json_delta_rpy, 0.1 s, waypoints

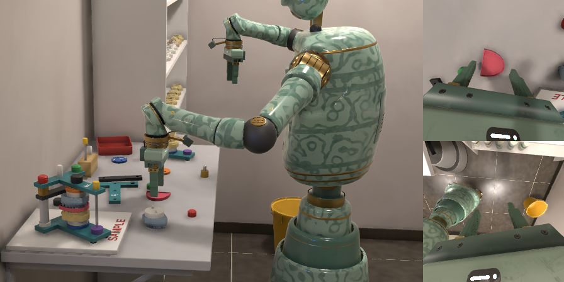R 413 -355 1047, 0 1 -100, 48 -88 -1, 60. L 447 471 882, -1 -1 -100, -13 99 -1, 74. Base. Camera -66 2020 1486, 22 -94 -28, -97 -24 3

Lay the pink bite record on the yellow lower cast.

{"right": {"position": {"x": 0.8, "y": -0.4, "z": -0.3}, "rotation": {"roll": -0.4, "pitch": -0.2, "yaw": -0.6}}, "left": {"position": {"x": 1.1, "y": 0.5, "z": -17.2}, "rotation": {"roll": 0.3, "pitch": -0.4, "yaw": -0.5}}, "base": {"forward": 0.0, "left": 0.8, "turn_left": 0.0}}
